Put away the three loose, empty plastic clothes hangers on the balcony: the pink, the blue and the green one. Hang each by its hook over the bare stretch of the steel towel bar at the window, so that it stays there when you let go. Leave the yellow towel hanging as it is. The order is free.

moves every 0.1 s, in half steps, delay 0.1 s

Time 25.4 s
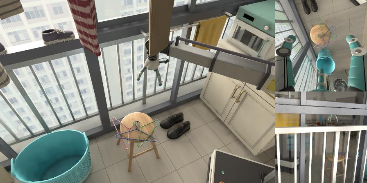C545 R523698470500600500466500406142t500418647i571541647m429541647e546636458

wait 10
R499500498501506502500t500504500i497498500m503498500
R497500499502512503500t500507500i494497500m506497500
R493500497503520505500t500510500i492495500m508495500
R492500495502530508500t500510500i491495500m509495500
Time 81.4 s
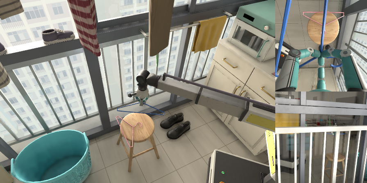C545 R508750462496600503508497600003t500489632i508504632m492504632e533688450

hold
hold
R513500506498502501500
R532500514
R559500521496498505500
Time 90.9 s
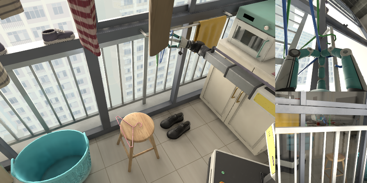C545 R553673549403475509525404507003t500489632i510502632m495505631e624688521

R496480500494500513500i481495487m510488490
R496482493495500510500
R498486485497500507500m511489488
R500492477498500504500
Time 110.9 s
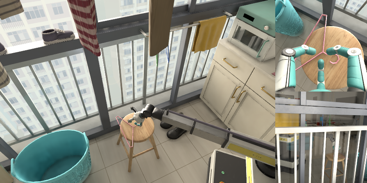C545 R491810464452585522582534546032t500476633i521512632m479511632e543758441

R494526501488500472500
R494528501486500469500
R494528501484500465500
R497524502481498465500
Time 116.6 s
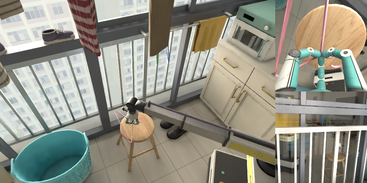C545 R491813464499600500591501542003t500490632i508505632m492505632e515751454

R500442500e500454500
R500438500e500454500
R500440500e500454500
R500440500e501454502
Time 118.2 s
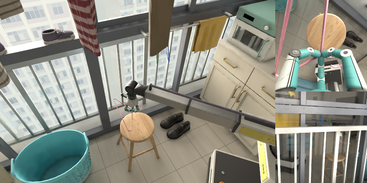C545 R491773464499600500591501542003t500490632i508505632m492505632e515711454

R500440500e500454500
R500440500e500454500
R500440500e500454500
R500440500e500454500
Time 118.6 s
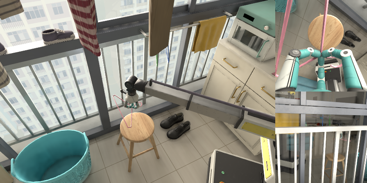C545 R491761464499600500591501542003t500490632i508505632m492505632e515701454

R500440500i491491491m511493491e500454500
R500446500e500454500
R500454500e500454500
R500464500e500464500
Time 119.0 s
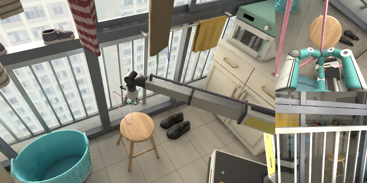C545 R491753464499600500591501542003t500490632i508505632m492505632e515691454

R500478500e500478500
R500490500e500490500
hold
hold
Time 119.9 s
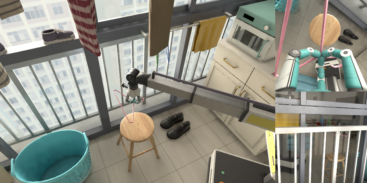C545 R498750462499600499590502543003t500490632i508505632m492505632e522688452

R601498467496490505500
R606498462492488507500
R606498459492484510500
R606498459490478511500
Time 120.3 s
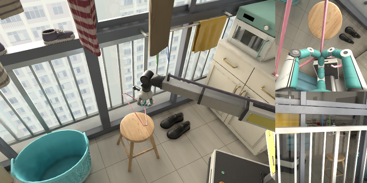C545 R519749454494600495586508550003t500490632i508505632m492505632e546688447

R600496461489472513500
R592494463487470517500i490490490m511493490
R582492469489470521500t500509493i489489488m513492488
R572490473490470522500t500511493i487488487m514491487
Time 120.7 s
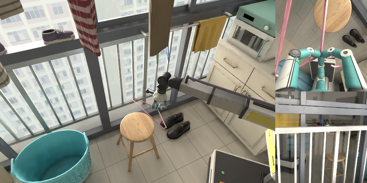C545 R539748446484598485572522566003t500490632i508505632m492505632e571688444

R561488477491468524500t500511492i486488486m515491486
R552486482493470523500
R546484487494470525500
R540482490495472526500
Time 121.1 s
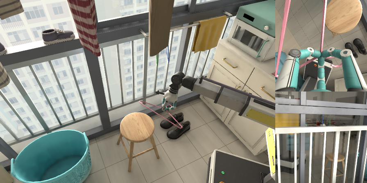C545 R551745442471592474548538579003t500490632i508504632m492505632e588688444

R535480496499472529500t500510494i488489488m513491488
R529478499499474529500t500511492i486488486m515491486
R525478503501474529500t500508495i491490490m510493490
R523476507502476531500i490490490m511493490
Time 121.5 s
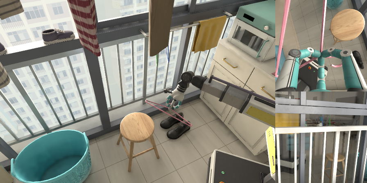C545 R556741442459585468527545585003t500490632i508504632m492505632e601688446

R521474511505478532500t500507496i491491491m510493491
R517472513505478532500t500508495i490490490m511493490
R515470517508478533500i491491491m510493491
R512470521511480533500i490490490m511493490
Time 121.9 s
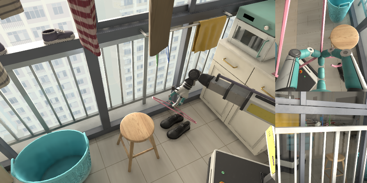C545 R559734445444574463499544590003t500490632i508504632m492505632e612688450

R510468524512482535500i491491491m510493491
R508466528513484534500
R507466531513486534500t500507496
R505466532515486533500
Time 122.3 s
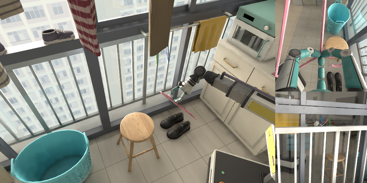C545 R561727451431563463479532592003t500490632i508504632m492505632e620688455

R506464536518488534500
R505464539518490534500
R504462542520492533500
R502462543521492532500
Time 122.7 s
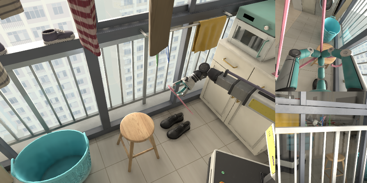C545 R561720458422552465468516594003t500490632i508504632m492505632e626688461

R505462546521492532500
R504460549522494533500
R503460552524496532500
R503460552526498531500
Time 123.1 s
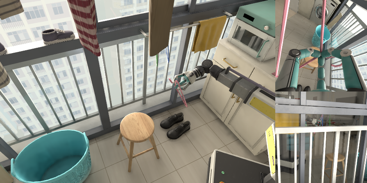C545 R562710470412536469463489592003t500490632i508504632m492505632e631688468

R504460554525500529500
R505458555525500529500
R506458557527502530500
R506458560529502529500
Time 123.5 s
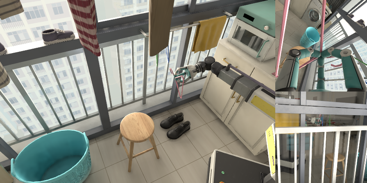C545 R562703480406524474467467589003t500490632i508504632m492505632e634688475

R506458560528504527500
R506458564528504527500
R508458563528506527500
R509460565529508525500
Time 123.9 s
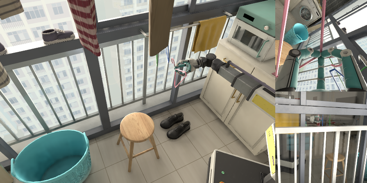C545 R564693495402508482480442579003t500490632i508504632m492505632e637688484

R509460565529510525500
R510458567529510525500
R511458568531510524500
R509458569531512524500
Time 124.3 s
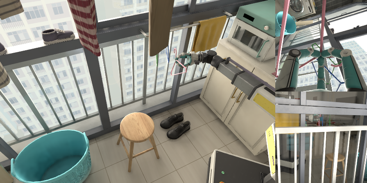C545 R566684509401494489497424565003t500490632i508504632m492505632e639688493

R511460573530514522500
R513460572530516522500
R513460572530516522500
R513460572528516520500
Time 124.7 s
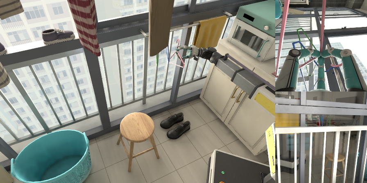C545 R568676525402480497516413547003t500490632i508504632m492505632e640688503

R513464572527516518500
R512466567526518517500
R511468561525518515500
R512470556523516514500
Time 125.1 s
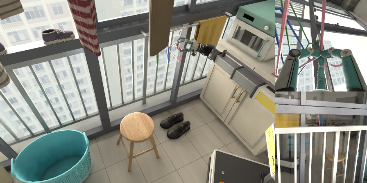C545 R570670537405470503529409530003t500490632i508504632m492505632e640688512

R511474549519514512500
R510478543515512510500m509492491
R505486527510508505500
R502494515
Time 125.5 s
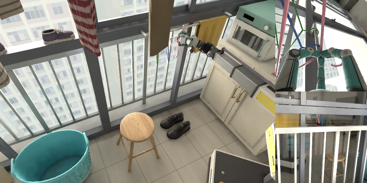C545 R572665546407463507537409516003t500490632i508504632m492505632e640688519

R500496504501502502500
hold
hold
hold
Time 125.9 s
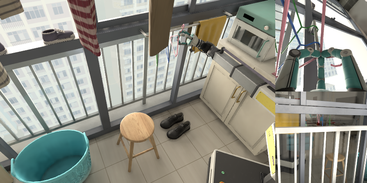C545 R572665547408462508538409516003t500490632i508504632m492505632e640688519

R501506506500498496500
R504514514500498493500
R506516525502500492500
R505516532502500492500
R504512535
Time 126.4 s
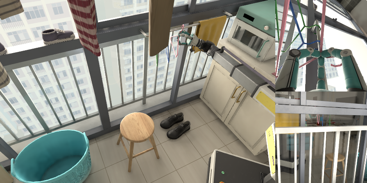C545 R573668550406467507534407515003t500490632i508504632m492505632e641688524

R502508531500500496500
R501506525501500497500
R502506522502500496500
R500508519502500496500
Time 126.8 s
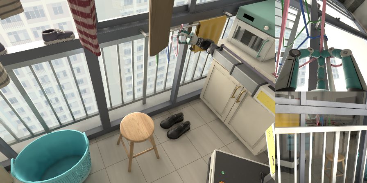C545 R573669556405470506531406515003t500490632i508504632m492505632e642688530

R499512517503500493500t500508495i490490490m509491490
R499518514504500491500t500509494i488490488m511490488
R500520512504500491500t500511494i487489487m512489487
R501520506505500490500t500507496i491491490m508492491
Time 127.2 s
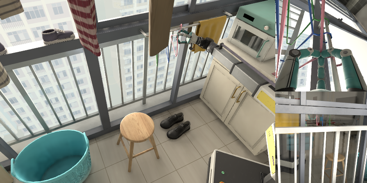C545 R573672560403474505526404512003t500490631i508503632m492504632e642688533

R500522504504500488500
R502520503503500489500
R503518501504500491500i491492491
R503514501505500492500
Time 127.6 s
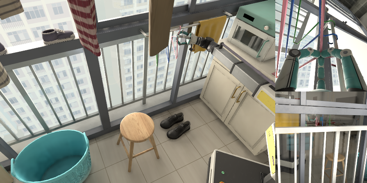C545 R574677561402482505519402509003t500490631i508504632m492505632e643688534

R500512500503500493500t500508496i490491490m509491490
Rt500509495i488489488m511489488
Rt500509493i485490487m514490487
Rt500509492i484489486m515489486
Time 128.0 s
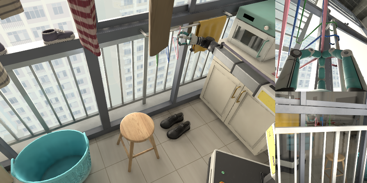C545 R574678560401484505516402508003t500493631i508507632m492508632e644688534

hold
Rt500506494i488491490m511491490
Rt500502498i496496497m504496497
Rt500499500i500499500m500499500
Ri500499500m499499500
Rt500498500i500498499m499498499
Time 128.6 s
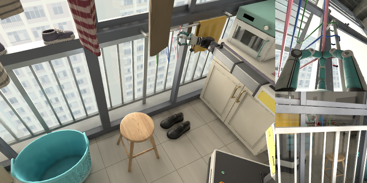C545 R574678561401484505516402508007t500493631i509510634m491511634e644688534

Ri501498499m499498499
Rt500496500i503499498m498499498
Rt500492501i507500499m494500499
Rt500489501i511502499m490501499
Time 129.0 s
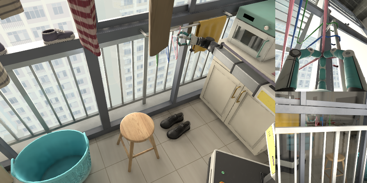C545 R574679561401484505516402508015t500486632i513510632m487512632e644688534

Rt500489501i512503500m487502499
Ri506502501m488501499
hold
Rm500499501
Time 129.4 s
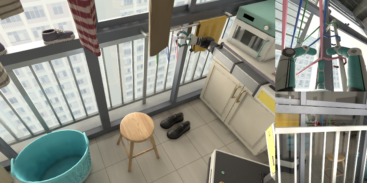C545 R573679560401484504516402508034t500477632i521512633m475513632e644688534

Rm504499501
hold
hold
hold
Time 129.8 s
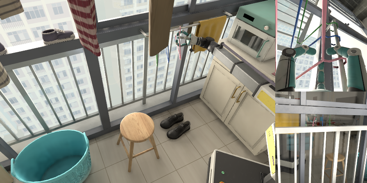C545 R573678560401484504516402508032t500477632i521512633m479512632e644688534

hold
R507500500
R518500499t500497500i501501500m498501500
R531500498t500494500i504503499m495503500
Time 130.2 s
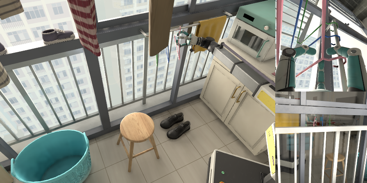C545 R576679560401484505516402508033t500476632i521512633m478512633e645688534

R539500491t500491501i507504500m493504501
R536500474t500492502i508504502m493504502
R529502452500498500500t500495502
R516504425499496498500
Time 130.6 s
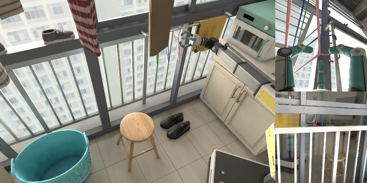C545 R583679554401485504515402508050t500467634i529516634m471516634e652688529

R504506406498494497500i501501501
R496512393497494495500
R495516391495494491500
R495522391494492490500
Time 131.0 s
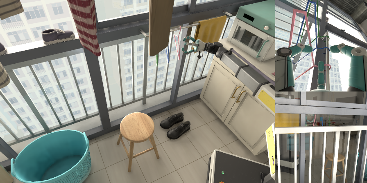C545 R583682532401489500511401511051t500467635i530517635m471517634e653688510

R494526394492492486500
R496534397490494483500
R496540397490494480500
R499546401488494477500
